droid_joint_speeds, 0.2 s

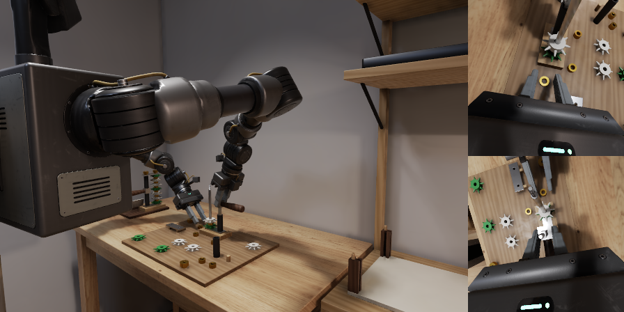R joints 102 19 -120 89 -39 14 -93, 595 -66 140, 9 41 -91, 98 -19 1, 23. L joints 81 16 -114 57 -32 42 -132, 626 56 48, -12 -70 -71, -98 17 0, 32. Torso joints 801. Base. Camera -258 -667 418, 84 53 -11, 53 -84 -2

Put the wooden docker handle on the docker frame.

[-0.18, -0.03, -0.03, -0.08, 0.08, -0.11, -0.05, 0.65, 0.00, 0.02, 0.01, 0.03, 0.00, -0.02, 0.00, 0.71, 0.000, 0.000, 0.000, 0.00]
